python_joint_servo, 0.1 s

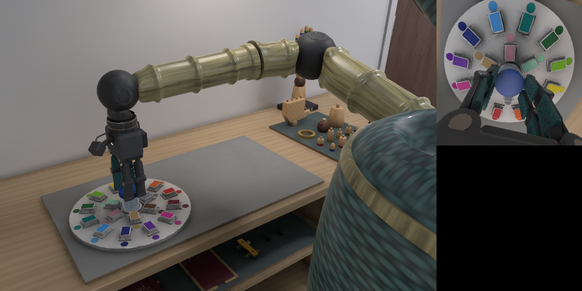R joints 104 6 85 95 103 86 -7, 628 241 83, 0 0 -100, 100 9 0, 46. Torso joints 473. Camera -166 452 578, 78 -44 -44, -49 -87 0
arm.servo_j([1.808, 0.100, 1.492, 1.654, 1.805, 1.494, -0.128])
arm.gripper.move(0.046)
torso.move(0.473)

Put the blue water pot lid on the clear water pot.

arm.servo_j([1.799, 0.099, 1.481, 1.658, 1.793, 1.483, -0.125])
arm.gripper.move(0.038)
